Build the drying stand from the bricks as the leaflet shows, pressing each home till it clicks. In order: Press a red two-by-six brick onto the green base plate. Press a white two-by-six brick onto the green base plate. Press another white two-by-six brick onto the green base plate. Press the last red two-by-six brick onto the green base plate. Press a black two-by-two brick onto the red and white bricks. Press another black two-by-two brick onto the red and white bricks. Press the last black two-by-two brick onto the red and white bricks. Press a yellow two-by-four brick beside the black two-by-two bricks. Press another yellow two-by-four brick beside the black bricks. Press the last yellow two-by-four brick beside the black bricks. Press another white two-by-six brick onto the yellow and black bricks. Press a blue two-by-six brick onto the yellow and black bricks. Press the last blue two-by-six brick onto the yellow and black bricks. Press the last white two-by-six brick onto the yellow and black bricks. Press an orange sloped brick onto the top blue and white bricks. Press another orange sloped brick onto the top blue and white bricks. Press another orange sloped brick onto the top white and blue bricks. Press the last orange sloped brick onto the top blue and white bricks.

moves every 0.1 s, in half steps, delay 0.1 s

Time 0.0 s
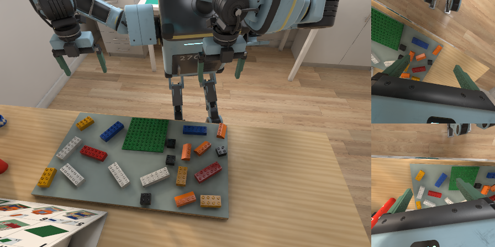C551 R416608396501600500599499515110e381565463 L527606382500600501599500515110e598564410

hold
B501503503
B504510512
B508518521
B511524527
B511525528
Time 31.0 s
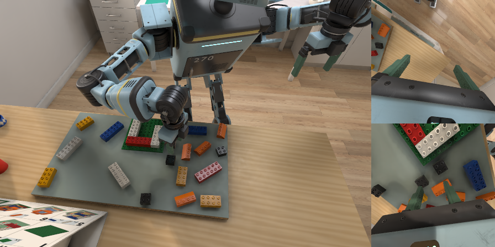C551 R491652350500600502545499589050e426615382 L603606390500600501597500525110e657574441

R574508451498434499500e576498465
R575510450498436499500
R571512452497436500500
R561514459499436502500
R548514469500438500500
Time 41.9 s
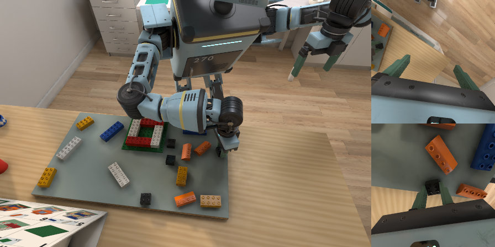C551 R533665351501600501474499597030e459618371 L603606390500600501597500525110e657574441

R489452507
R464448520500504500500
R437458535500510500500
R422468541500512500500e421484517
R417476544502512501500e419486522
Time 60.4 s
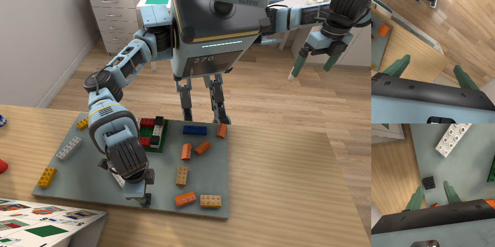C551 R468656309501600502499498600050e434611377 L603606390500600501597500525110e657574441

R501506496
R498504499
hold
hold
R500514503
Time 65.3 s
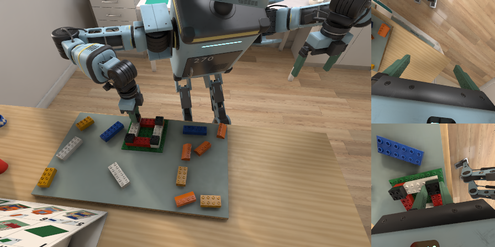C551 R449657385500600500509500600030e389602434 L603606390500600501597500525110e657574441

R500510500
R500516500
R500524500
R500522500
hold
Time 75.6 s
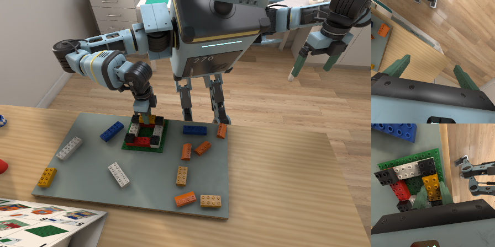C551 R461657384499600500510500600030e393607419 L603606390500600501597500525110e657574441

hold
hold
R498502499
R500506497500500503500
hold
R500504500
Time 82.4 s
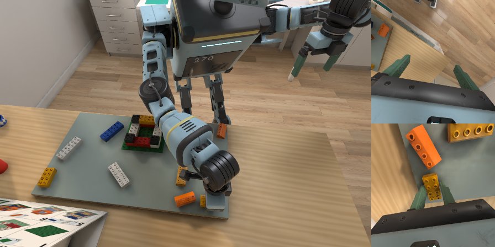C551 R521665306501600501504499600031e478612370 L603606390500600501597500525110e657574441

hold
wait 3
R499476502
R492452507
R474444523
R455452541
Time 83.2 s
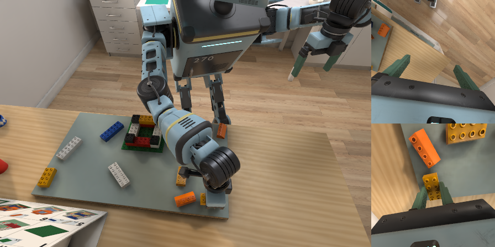C551 R520660306501600501504499600030e476610369 L603606390500600501597500525110e657574441

R439462554501502498500e392494504
R432472564
R427478567503502500500
R426484569503502500500
R424490567503504500500
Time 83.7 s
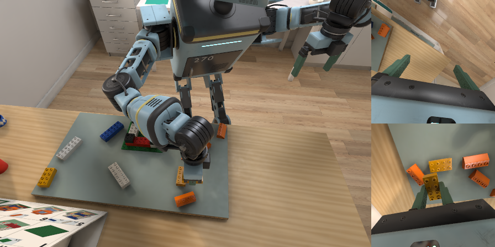C551 R506650319501600500505500600030e448610372 L603606390500600501597500525110e657574441

R423492569
R423496569e411496545
R423498569502502501500
R424500567
R424502567503502500500
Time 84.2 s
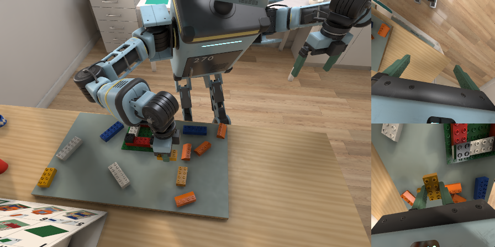C551 R485647337501600500507500600030e422610384 L603606390500600501597500525110e657574441

R423504569503502500500
R424506567
R436510559500502500500
R450514544
R470514525502502501500
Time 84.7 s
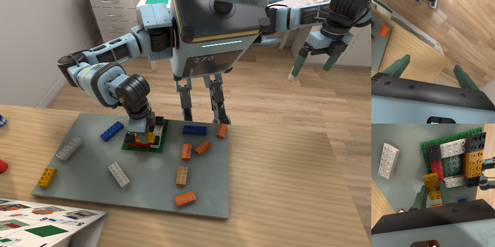C551 R463648357501600500509500600030e403609403 L603606391500600501597500525110e657574441

R487512510
R498510503
R500506500
hold
hold
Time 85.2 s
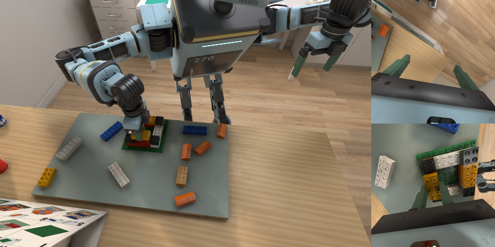C551 R459651361500600501510499600030e399609408 L603606390500600501597500525110e657574441

R501506498
R501512498498500499500
R500512500
R500506500
R502506501
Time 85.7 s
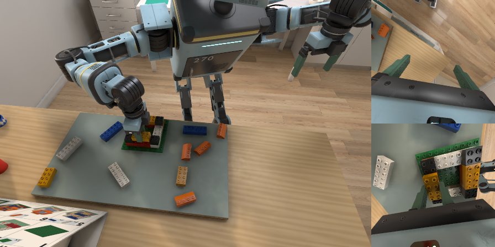C551 R459653360500600500510500600030e399609408 L603606390500600501597500525110e657574441

R502506501
hold
hold
hold
R500510500
R500520500
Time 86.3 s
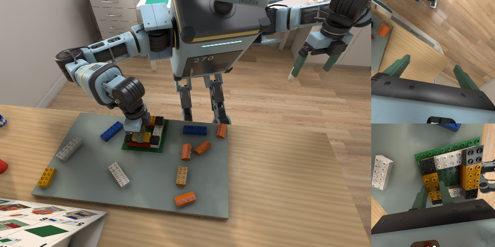C551 R459654360500600500510500600030e399610408 L603606390500600501597500525110e657574441

R500518500
R500510500
R500510500
R500518500
R500526500
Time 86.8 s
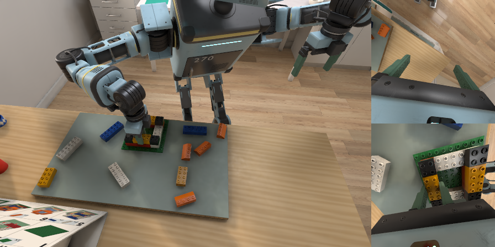C551 R459658360500600499510501600030e399610409 L603606391500600501597500525110e657574441

R500530500
R500528500
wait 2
R500514500
R500504500
R500502500
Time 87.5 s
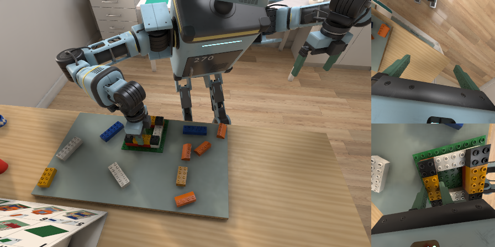C551 R459658360500600499510501599030e399611409 L603606391500600501597500525110e657574441

R500500500502500501511
hold
hold
hold
hold
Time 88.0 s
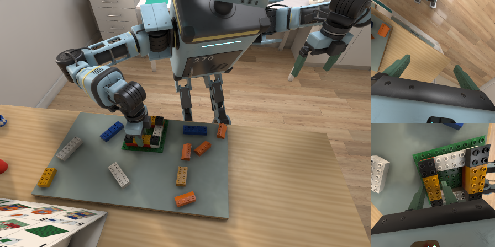C551 R459658360500600500510500600041e399611409 L603606390500600501597500525110e657574441

hold
R498476499
R491452495500504500503
R461454482500518500500
R428468466500532500500
R411482458500542500500
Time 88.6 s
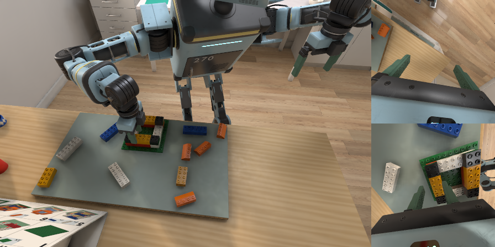C551 R453650358500600500519500598044e398609409 L603606390500600501597500525110e657574441

R407494457500548500503
R407502457500550500500
R407504457500548500500
R408506458499548502500e495494506
R408508458499548502500e500494500
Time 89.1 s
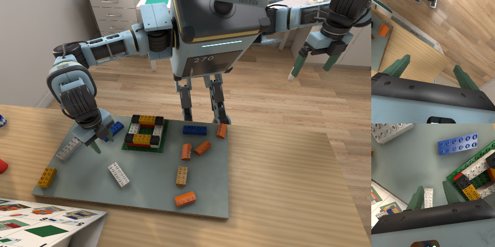C551 R428649346501600501560499580047e395607415 L603606390500600501597500525110e657574441

R408510455497548500500e503500492
R409512457500550500503e507502488
R409514457500550500500
R409514457499548502500
R409518457499548502500
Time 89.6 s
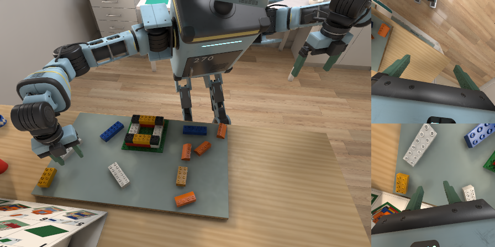C551 R402652335502600500590498544050e397607412 L603606390500600501597500525110e657574441

R412518456499548502500
R428518466499548502500
R447518474500546503500
R470514484499532502500
R489508491499516502500
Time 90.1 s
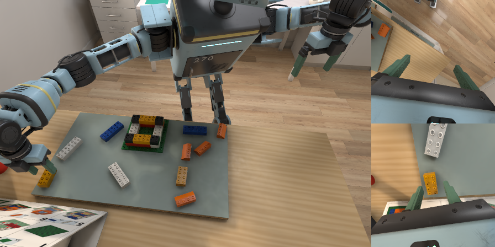C551 R383657326502600500600498501050e405609400 L603606390500600501597500525110e657574441

R495504496
hold
R501500498500500500500
hold
hold
R501514498
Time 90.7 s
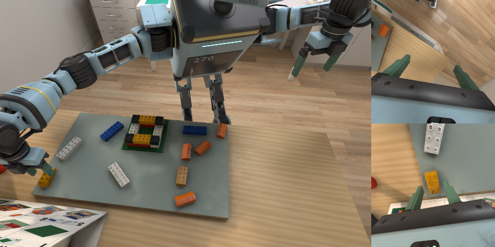C551 R382658325502600500600498496050e407609398 L603606390500600501597500525110e657574441

R500528497
R498530499
R500524500
R500516500
R500508500
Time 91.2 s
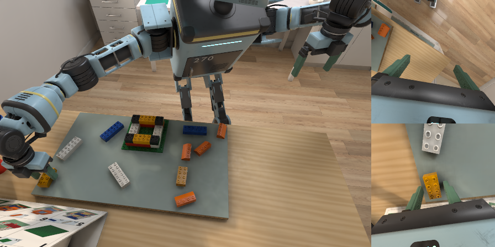C551 R382664325502600500600498497050e407611398 L603606390500600501597500525110e657574441

R500504500
hold
R500500500500500500470
hold
R500500500
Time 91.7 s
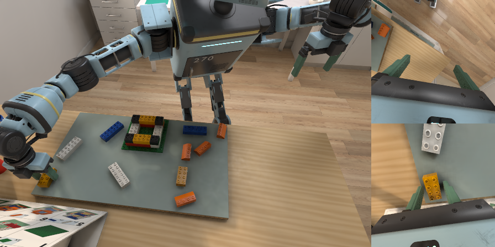C551 R382665325502600500600498496050e407612398 L603606390500600501597500525110e657574441

hold
hold
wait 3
R506480505
R516460512
R536460526
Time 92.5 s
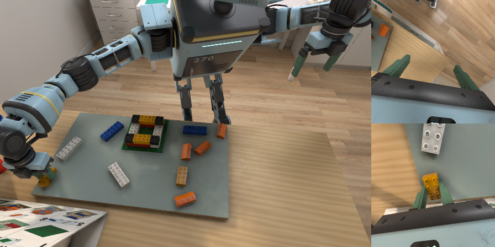C551 R383664325502600500600498497030e406611399 L603606390500600501597500525110e657574441

R554472538500502500500
R566480549
R573482555500502497500
R578484559
R579486558501502498500
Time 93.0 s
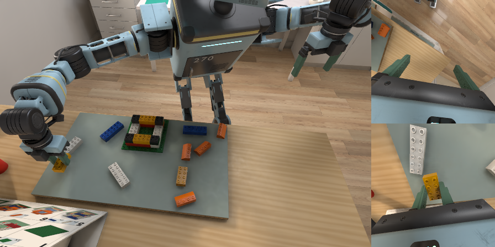C551 R397655336500600499600500495030e396609413 L603606390500600501597500525110e657574441

R579486558501502498500
R579488558501502498500
R579488558501504498500
R579490558
R579490558
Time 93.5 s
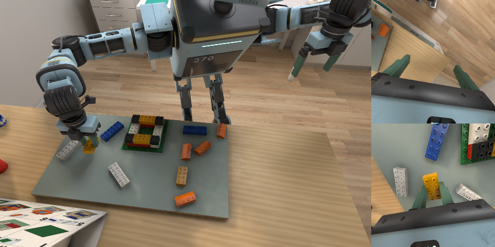C551 R419651352500600500600500493030e391605424 L603606390500600501597500525110e657574441

R578492556501502498500
R579494558
R579496558501502498500
R570498550501504498500
R555504541
